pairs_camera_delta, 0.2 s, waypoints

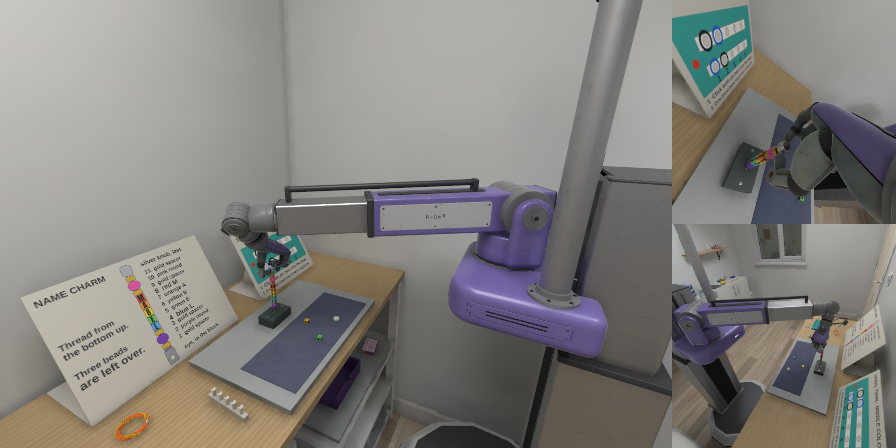R -184 149 938, 0 95 30, 63 -23 74, 6, tips 19 29 104, 18 66 105, 7 33 71, -7 29 65, -18 31 58. Camera 1398, 0 -95 -30

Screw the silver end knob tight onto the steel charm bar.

position x=+0 y=+0 z=+0 rotation rx=+0.0 ry=-0.9 rz=-0.4 grip=+1 thumb thumb_x=-1 thumb_y=+0 thumb_z=+0 index index_x=+0 index_y=+1 index_z=+0 middle middle_x=-1 middle_y=+2 middle_z=+9 ring ring_x=-1 ring_y=+1 ring_z=+7 little little_x=+0 little_y=+0 little_z=+5
